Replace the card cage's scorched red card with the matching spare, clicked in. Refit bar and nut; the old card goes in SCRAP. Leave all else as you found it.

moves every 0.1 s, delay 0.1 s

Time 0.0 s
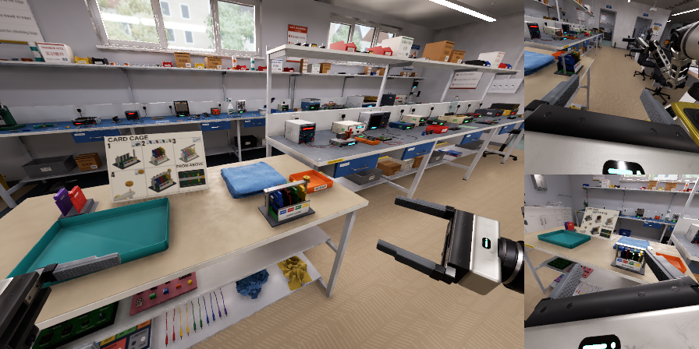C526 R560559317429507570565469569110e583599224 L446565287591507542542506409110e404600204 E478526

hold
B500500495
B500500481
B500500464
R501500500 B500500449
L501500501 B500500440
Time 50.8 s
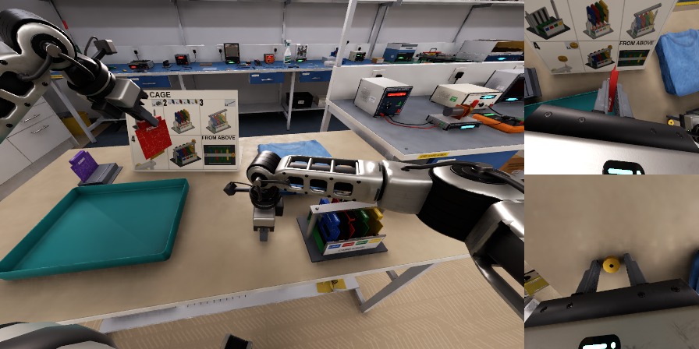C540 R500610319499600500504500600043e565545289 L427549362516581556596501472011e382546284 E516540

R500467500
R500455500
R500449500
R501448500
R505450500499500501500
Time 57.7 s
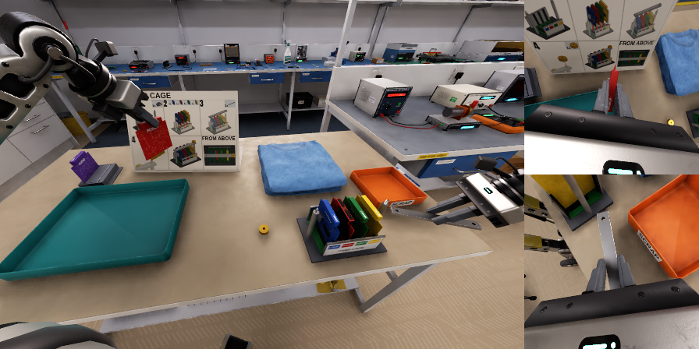C540 R610601319444581514525500597021e619552243 L427550362516581556596501472011e381546284 E516540

R500522500
R500512500
R500505500
hold
hold
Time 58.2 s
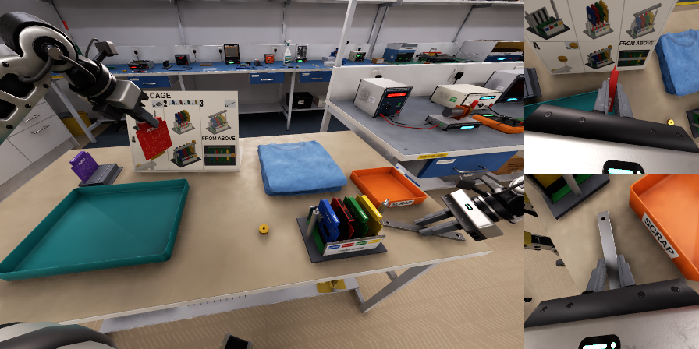C540 R610610319444582514525500597021e618555244 L427550362516581556596501472011e381546284 E516540

R500500500500500500521
hold
hold
hold
R500493500
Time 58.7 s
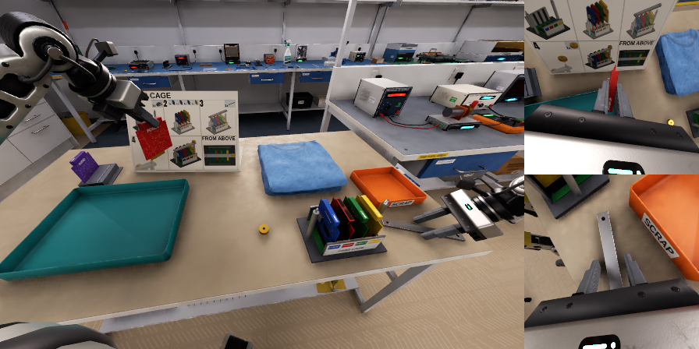C540 R610610319444582514525500597042e618555244 L427550362516581556596500472011e381546284 E516540

R500480500
R500466500e506484495
R500454500
R500448500
R500446500
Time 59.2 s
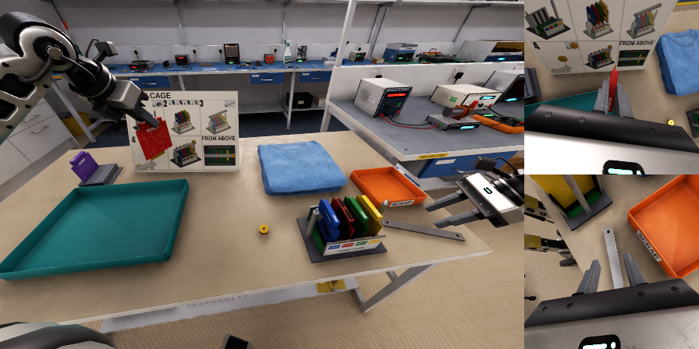C540 R610590320444582514525500597042e621547242 L427550362516581556596501472011e381546284 E516540

R495448499499503500500
R486453499499507500500
R478465499500512500500
R471480499500516500500
R467492499500518500479
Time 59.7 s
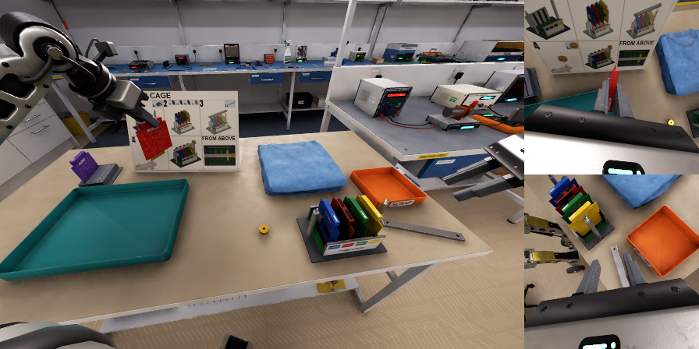C540 R602569319447582522538500592042e623540239 L427550362516581556596500472011e381546284 E516540

R465499499500518501500
R465502498500518501500
R466502497500519501500
R466501498500519501500
R466502498500519500500
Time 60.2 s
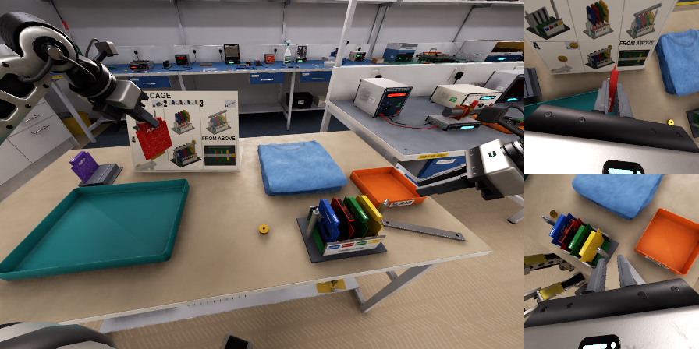C540 R583569318458582539568500574021e625540229 L427550362516581556596501472011e381546284 E516540

R466502498500519500500e500496503
R466501498500519501500
R466501497500519501500
R466502497500519500500
R466502497500519500500
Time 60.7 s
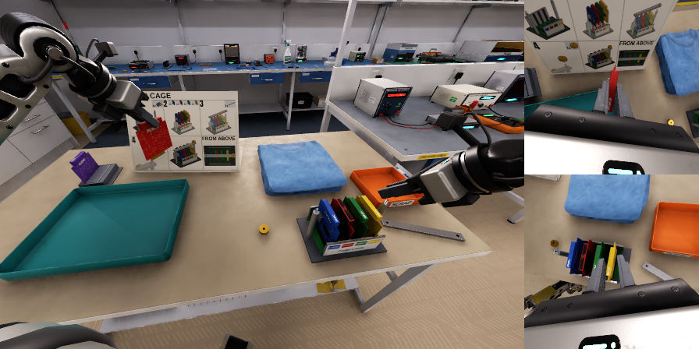C540 R564570317474582551589500545021e624539233 L427550362516581556596501472011e381546284 E516540

R467502497500519500500
R469502497500518501500
R473501497500515501500
R482501498500511500500
R492501499
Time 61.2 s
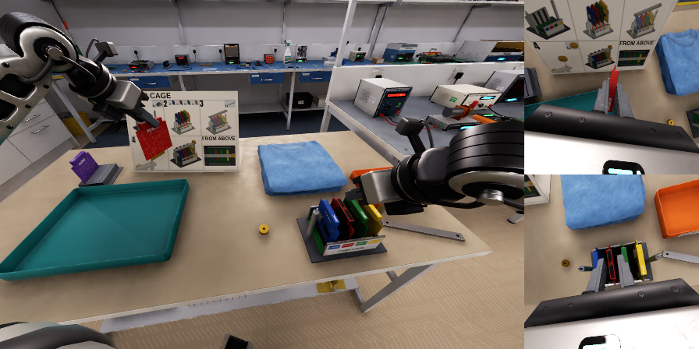C540 R547571316492582557599500514021e616541254 L427550362516581556596501472011e381546284 E516540

hold
hold
hold
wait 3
R500511501
R500522503e500508498
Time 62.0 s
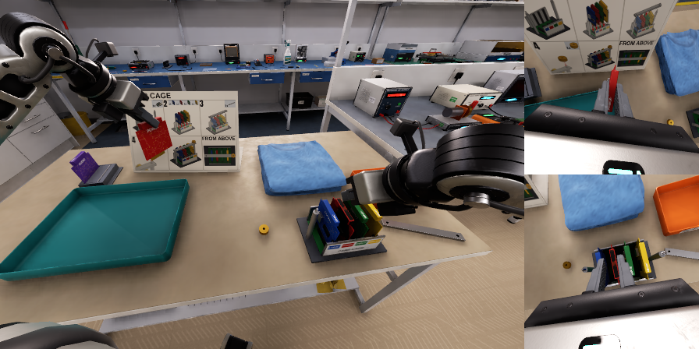C540 R547571316493582557599500513021e615542255 L427550362516581556596500472011e381546284 E516540

R500526503
R499525502
R499521501
R500516500
R500508499
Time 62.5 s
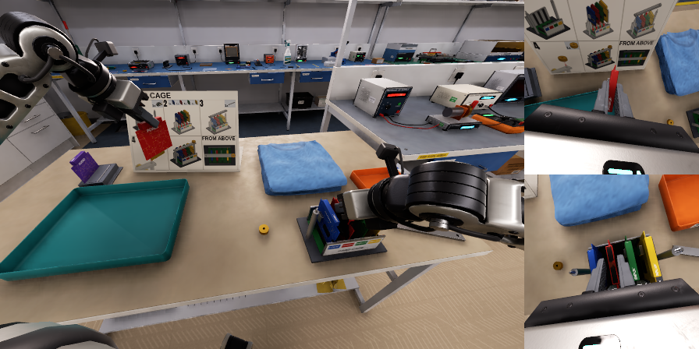C540 R547583317493582557599500513021e615546254 L427550362516581556596501472011e381546284 E516540

hold
R500500500
R500500500500500500479
hold
hold
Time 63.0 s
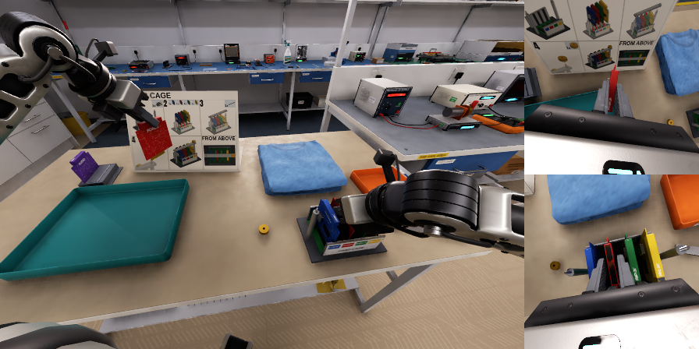C540 R547585317493582557599500513013e615548253 L427550362516581556596500472011e381546284 E516540

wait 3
R500497500
R500493500
R500486500
R500479500500500500500
R500472499
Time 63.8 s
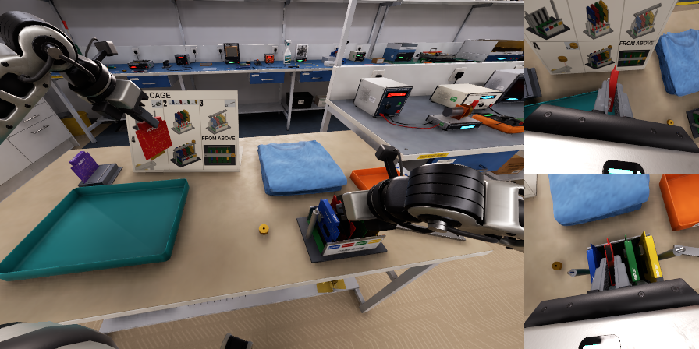C540 R547582317492582557599500513011e615547253 L427550362516581556596501472011e381546284 E516540

R500470499
R500464500e500479505
R500459501
R501455501
R505455504500500498500
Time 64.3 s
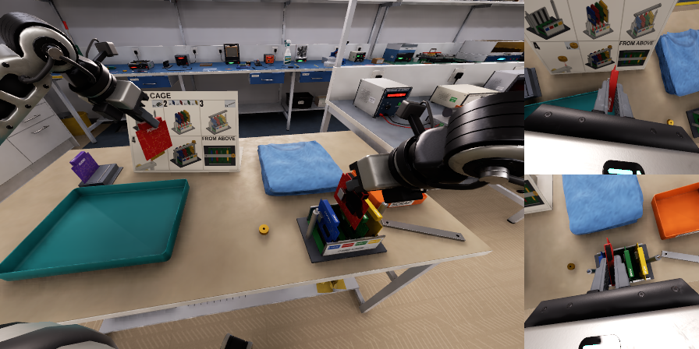C540 R547560317493582557599500513011e614534257 L427550362516581556596500472011e381546284 E516540

R518466513501500494500
R531481523501500490500
R539494530502500488500
R542502531503500487500
R542506531502500487500
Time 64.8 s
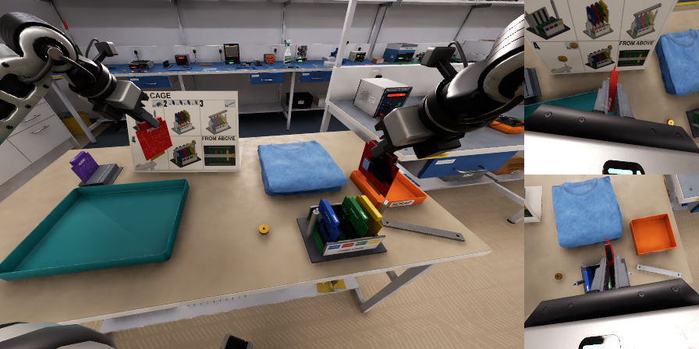C540 R561550327505581558598484513011e614529257 L427550362516581556596501472011e381546283 E516540

R542506531502500486500
R541508532503500486500
R541510531503500486500
R540515530503500486500
R537521528503500485500e498505503
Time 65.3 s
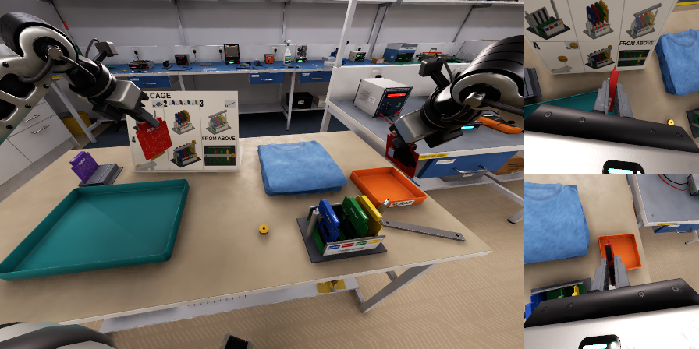C540 R586555346527574562590457512011e615532257 L427550362516581556596501472011e381546284 E516540

R534528526502500485500
R531531524502499486500
R529535522503499486500
R526535520503500487500
R520529515502500490500
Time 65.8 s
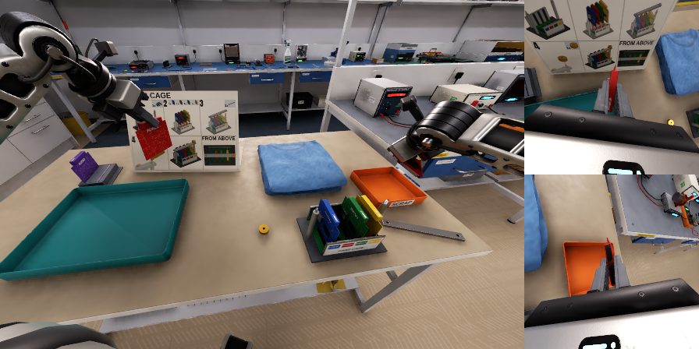C540 R603570358544563564576436510011e613536259 L427550362516581556596501472011e381546284 E516540

R514520511501500493500
R506511506501499496500
hold
hold
hold
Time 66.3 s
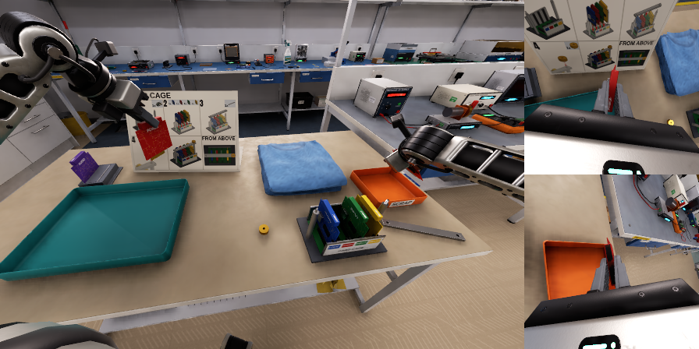C540 R608578362549558565570430510011e611540261 L427550362516581556596500472011e381546284 E516540

hold
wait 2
R501512500 L513500498500499500500
R501525500 L527499495501497500500
R501534500500501499500 L540499493501496500500
R500533500 L548499491501496499500
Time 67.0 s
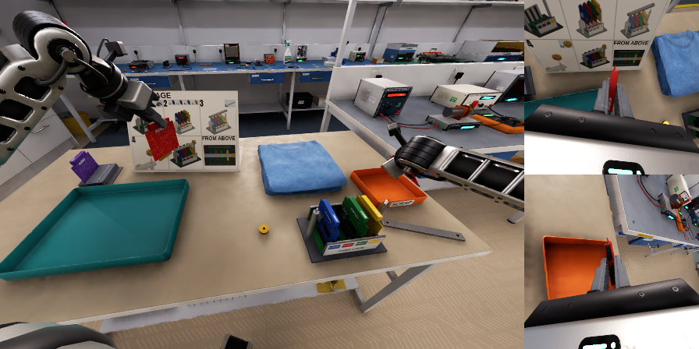C540 R608587362550558565570429509011e610545261 L438550360514581557597501475011e386549290 E516540

R500526500 L552499491501496499500e526502531
R500516500 L552498490501496500500e524491529
R500507499 L551498490501496500500e525485528
R500502500500500500540 L552499490501496499500e529483528
R500501500500500500540 L552499490501496499500e532480527
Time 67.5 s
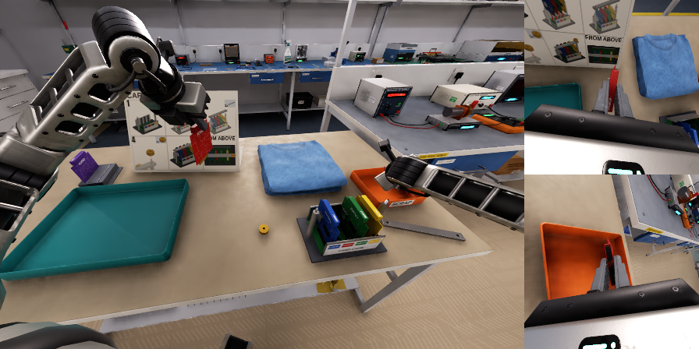C540 R608595362550558565570429509012e609548262 L463549355510579560598501483011e398547304 E516540

R500500500500500500540 L552499490501496499500e535477525
R500499500500500500519 L551500488501495499500e539475523
R500500500 L551500487501495500500e542472521
L550501485501495500500e542469516
L549501481501496499500e544467511
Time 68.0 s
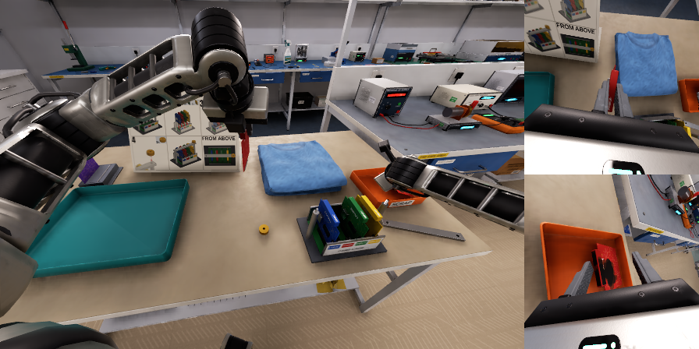C540 R608595362550558564570429509070e609548262 L495549347504578563600501493011e424530318 E516540

L548503478501496499500e547466506
L547503477501495500500e550463501
L546504475501495500500e552465496
L545505473501495499500e553467490
L545505473501495499500e554467484
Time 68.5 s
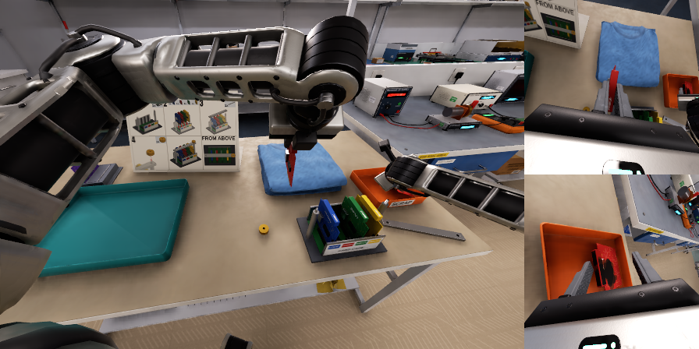C540 R608595362550558564570429509070e609548262 L518551335499576564600501501011e446514319 E516540

L545505473502495500500e555472479
L544505473501495500500e553478475
L542505474501495499500e551486473
L535503479501496499500e541496478
L525503485501497500500
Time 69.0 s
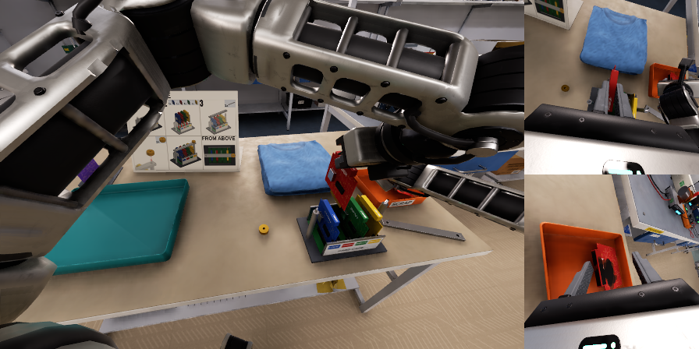C540 R608595362550558564570429509070e609548262 L542554320492575566599500512011e476501307 E516540

L513501492
hold
hold
hold
hold
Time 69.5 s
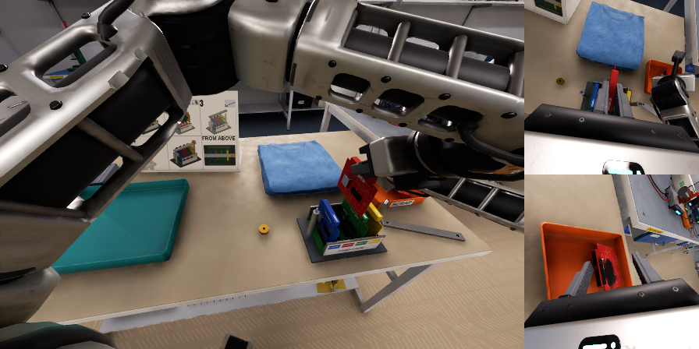C540 R608595362550558564570429509070e609548262 L547554317491574566599500514011e484502303 E516540

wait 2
R495494493
R491486487500498501500
R493479490498494503500
R497476495494489506500e513480487 L500500500
R501476497492486508500e513477486
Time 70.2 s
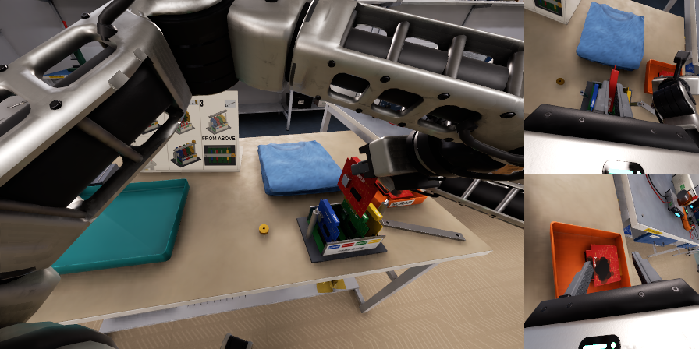C540 R605588358544561566571432515070e614543257 L546554317491574566599500514011e484502303 E516540

R503478497492485509500
R503484494493485509500
R502491490493485508472
R502498486492485508500
R503503482492485509500
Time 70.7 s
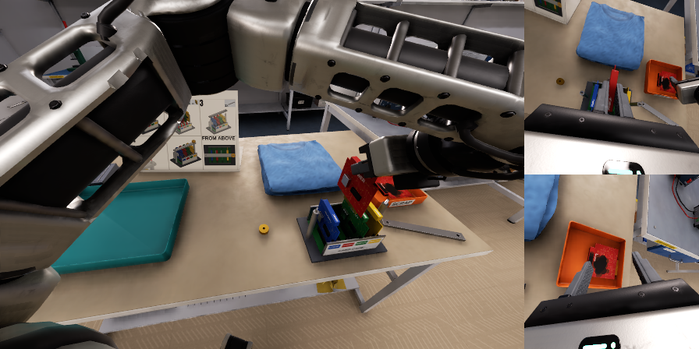C540 R606580354514575565572448545049e619536248 L546554317491574566599500514011e483502303 E516540

R503506479493485509500
R502509477493484508500 L500501500
R502510477492484508500 L501508500
R503510477492485509500 L502517500
R503509476492485509500 L502525500500501500500
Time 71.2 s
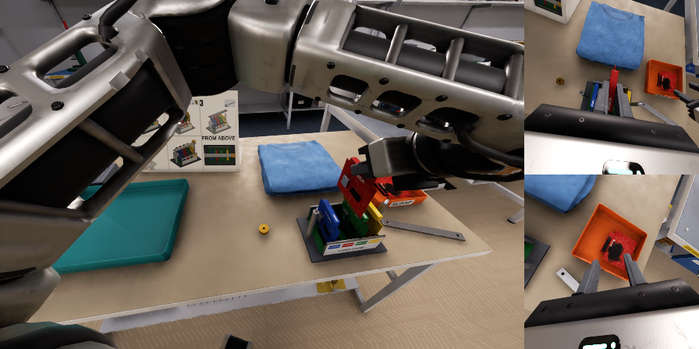C540 R608583342484583553563467571042e622538240 L547557317491574566599500514011e484503303 E516540

R503509476493484508500 L500529500
R502509476493484508500 L500529499
R503509476492485509500 L500527500
R504508476492485509500 L500521500
R503508476492485508500 L500514500
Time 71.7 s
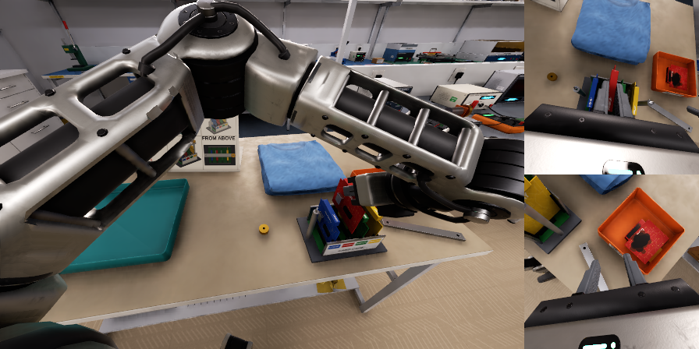C540 R609588330460585535545485588042e623540239 L547570317491574566599500513011e486509304 E516540

R503507477493486507500 L500511499
R503506480494488506500 L500509500
R502504489497493504500
L500506502
R500500499499499500500
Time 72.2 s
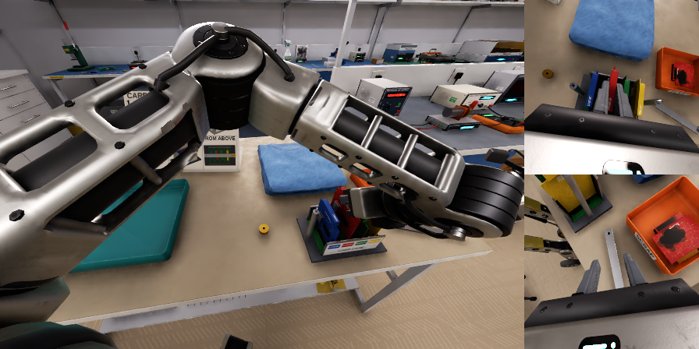C540 R611591319443581515525499597042e621542242 L547576317491575566599500513011e487513305 E516540

hold
hold
hold
hold
L500504500
L500509500
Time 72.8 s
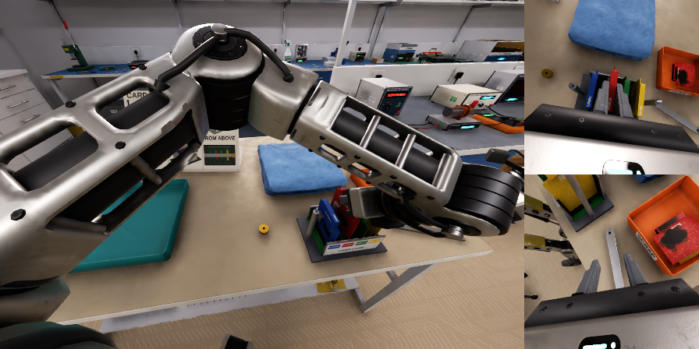C540 R611591319443581514524500597042e621542242 L547576317491575566599500513011e487513305 E516540

L500511500
L500511500
L500511500
L500511500
L500511500
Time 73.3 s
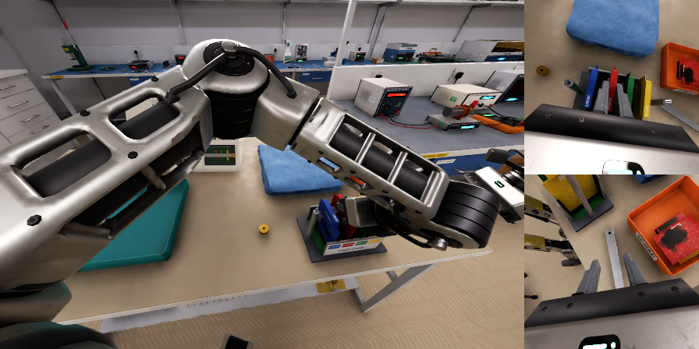C540 R611591319443581514524500597042e621542242 L547583317491574566599500513011e489516305 E516540

L500511500
L500513501
L500515501
L500512500
hold
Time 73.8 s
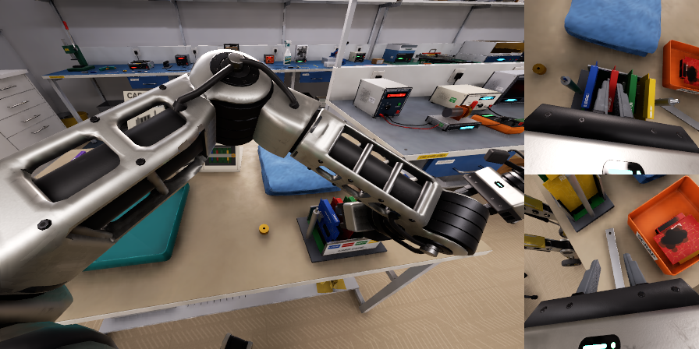C540 R611591319443581514524500597042e621542243 L547585318492574567599500513011e490518305 E516540

L500509500
L499505500
L499502500
R500499501 L500499500
L500498500
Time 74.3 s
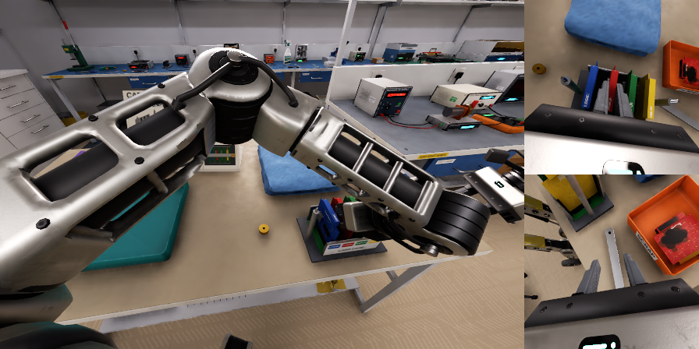C540 R611591319443581514524500597042e621542242 L547585317492574567599500513011e489517305 E516540

hold
hold
R499513500 L499499500
R498527501500501499500 L499500500499500500510
R497534501
R496534501 L500501500
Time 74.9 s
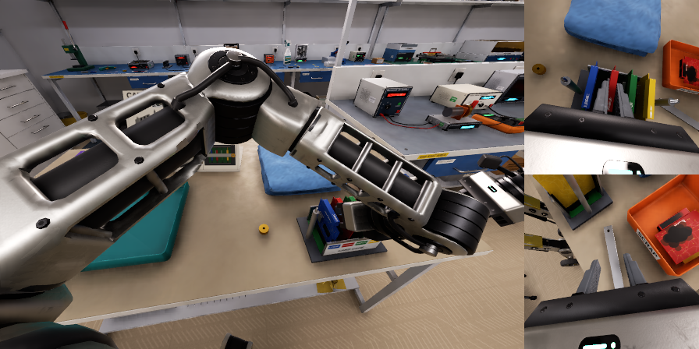C540 R611597319444582514525500597042e621544243 L547585317492574567599500513022e489517305 E516540

R498528500
R499520500 L500499499
R499510500 L500492499
R500503500500500500460 L500484500
R501500500500500500460 L500477500
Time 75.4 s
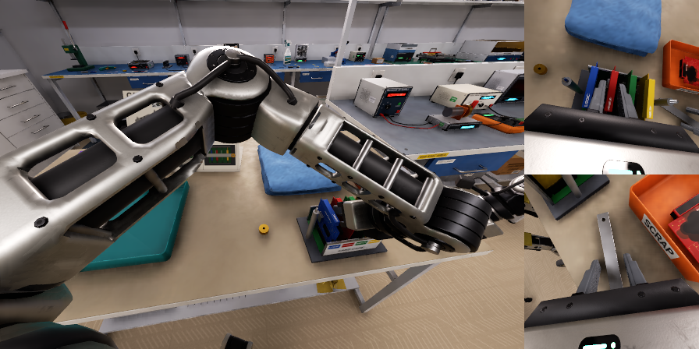C540 R609610320444582514525500597042e619549244 L547584317492575566599500513021e489517305 E516540

R500500500500500500472 L500473500
L500477500
L500483500
L500491500
hold
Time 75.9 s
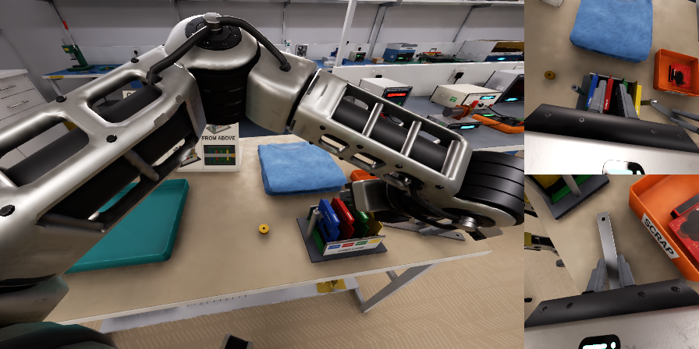C540 R609610320444582514525500597021e619550245 L547571317492575566599500513021e486510305 E516540

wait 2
L500500500
R500494500 L494499502500501500523
R500482500 L483498506500502500500
R500468500 L470497511499503500500
R500458500 L460495515499505500500
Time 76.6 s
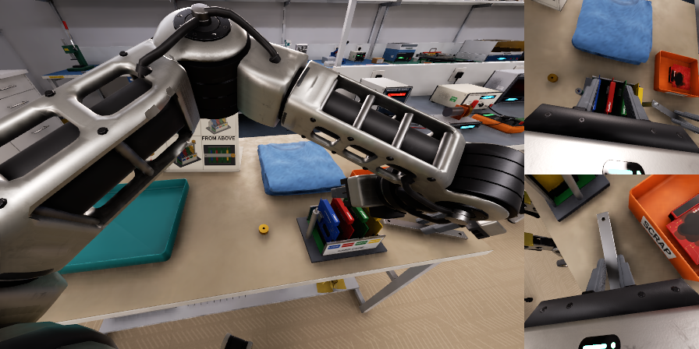C540 R609606320444582514525500597021e619548244 L544571318493575566599500511044e483509307 E516540

R500452501e505479496 L454494517499506500500e449487516
R500450500 L453495517499506500500e446488512
R498450500 L453495517499505501500
R496451500 L453494517498505501500
R486459499500497500500 L452494517498505500500
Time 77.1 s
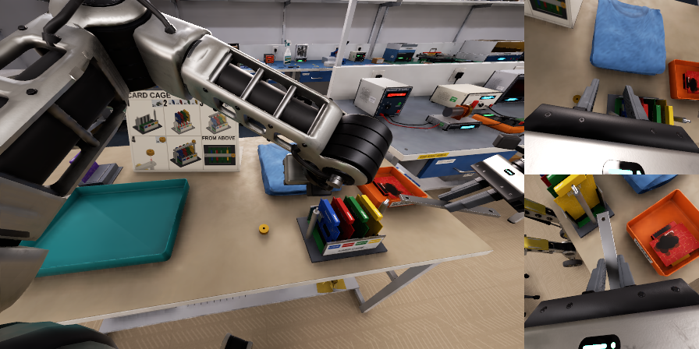C540 R609581320444582515525500597021e622538242 L520568328499576565600500501044e455503315 E516540

R469473498500494500500 L453495517499506500500
R457487497500492500500 L453495517499506501500e439502490
R452498496500491500500 L453494517499505501500e439503484
R451503496500491501500 L453494517499505500500e439509479
R451504496500491501500 L453495517498506500500e440514474
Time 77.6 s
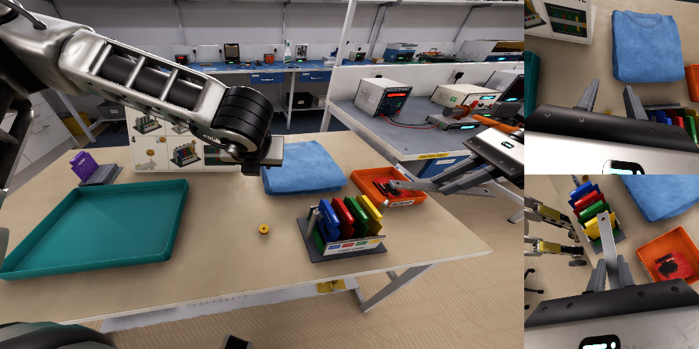C540 R592568318444582508514500599021e622534243 L493565337506577563599501490044e421505311 E516540

R451504496500491501500 L453495517498506500500
R450504496500491500500 L453494517499505500500
R451504496500491500500 L453494517499505501500
R452504496500491500500 L453495517499506501500
R459503497500492501500e490501518 L453495517499506500500
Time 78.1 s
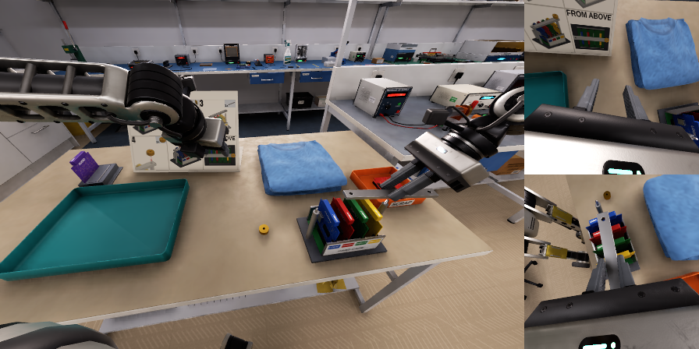C540 R562571316443582497495500600021e617537252 L465561348513579559598500478044e387518291 E516540

R468502498500495501500e492498514 L452494517499506500500
R481501498500497500500 L453494517499506501500
R493500499 L454494516499506501500
R499500500 L460495515499505500500
L469497511500504500500
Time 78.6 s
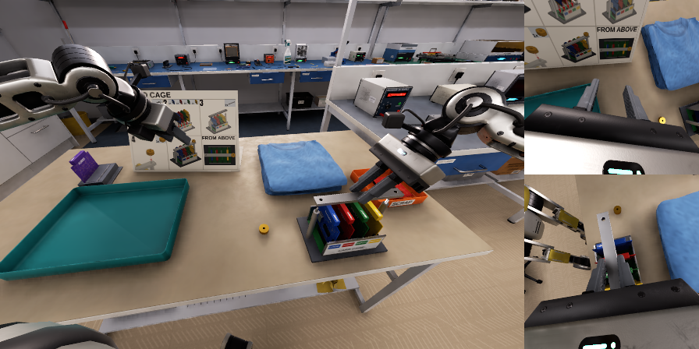C540 R550572315443582493488500599021e615536256 L442558357519580556595500468044e378527278 E516540

L481498507500502501500
L492499503
hold
L500500500500500500500
hold
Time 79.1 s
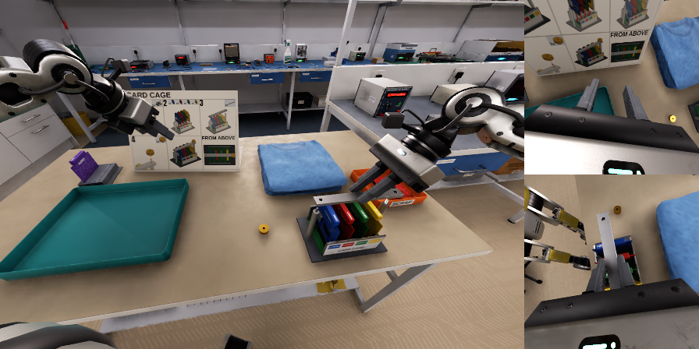C540 R550572315443582493488500599021e615536256 L432557360521581555593500464044e376530275 E516540

hold
R499506501500499500500
R499512501
R499513501
R499510500
R500508500
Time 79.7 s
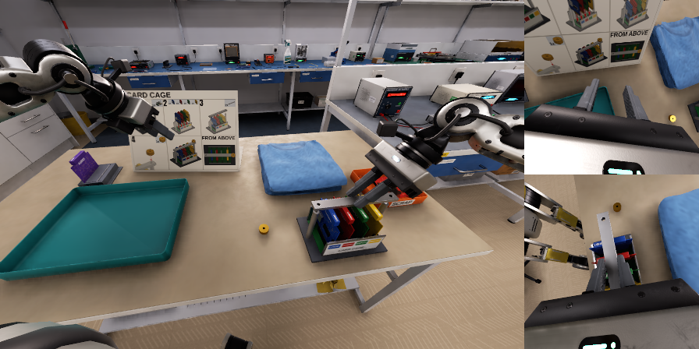C540 R549577316443582492487500599021e614538256 L432557360521581555593500464044e376530275 E516540

R500508500
R500507500
R500507500
hold
hold
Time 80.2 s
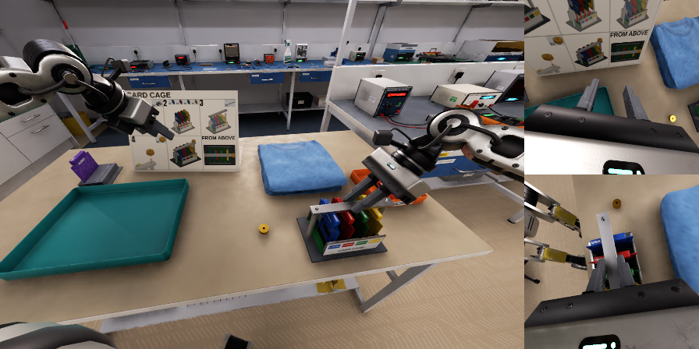C540 R549580316443582493487500599021e615540256 L432557360521581555593500464044e376530275 E516540

hold
R500502500500500500519
hold
hold
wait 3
R501493500
